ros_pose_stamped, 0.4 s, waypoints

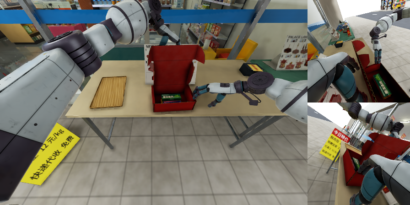R 656 -301 887, 14 29 -95, 38 86 33, 86, tips 22 5 154, 30 111 155, 6 112 154. L 845 -94 1061, -32 5 -95, -8 99 8, 85, tips 21 -5 153, 30 -111 155, 6 -111 154. Base. Head 0 48. Camera 227 0 1345, 67 0 -74, 0 -100 0
right_pose: {position: {x: 0.6562, y: -0.3011, z: 0.8868}, orientation: {x: 0.205, y: 0.965, z: 0.160, w: 0.040}}
right_gripper: {position: 0.0856}
right_thumb: {thumb_x: 0.0218, thumb_y: 0.0054, thumb_z: 0.1536}
right_index: {index_x: 0.0299, index_y: 0.1107, index_z: 0.1549}
right_middle: {middle_x: 0.0063, middle_y: 0.1121, middle_z: 0.1537}
left_pose: {position: {x: 0.8448, y: -0.0936, z: 1.0606}, orientation: {x: 0.045, y: -0.985, z: -0.031, w: 0.162}}
left_gripper: {position: 0.0852}
left_thumb: {thumb_x: 0.0214, thumb_y: -0.0050, thumb_z: 0.1533}
left_index: {index_x: 0.0299, index_y: -0.1106, index_z: 0.1548}
left_middle: {middle_x: 0.0057, middle_y: -0.1106, middle_z: 0.1542}
base: {forward: 0.0000, left: 0.0000, turn_left: 0.000}
head: {pan: 0.000, tilt: 0.837}

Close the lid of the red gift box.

right_pose: {position: {x: 0.6559, y: -0.3013, z: 0.8787}, orientation: {x: 0.211, y: 0.965, z: 0.151, w: 0.031}}
right_gripper: {position: 0.0851}
right_thumb: {thumb_x: 0.0217, thumb_y: 0.0045, thumb_z: 0.1535}
right_index: {index_x: 0.0300, index_y: 0.1111, index_z: 0.1549}
right_middle: {middle_x: 0.0061, middle_y: 0.1098, middle_z: 0.1556}
left_pose: {position: {x: 0.7980, y: -0.0943, z: 1.0625}, orientation: {x: 0.048, y: -0.985, z: -0.030, w: 0.162}}
left_gripper: {position: 0.0850}
left_thumb: {thumb_x: 0.0218, thumb_y: -0.0053, thumb_z: 0.1532}
left_index: {index_x: 0.0299, index_y: -0.1099, index_z: 0.1547}
left_middle: {middle_x: 0.0057, middle_y: -0.1100, middle_z: 0.1542}
base: {forward: 0.0000, left: 0.0001, turn_left: 0.000}
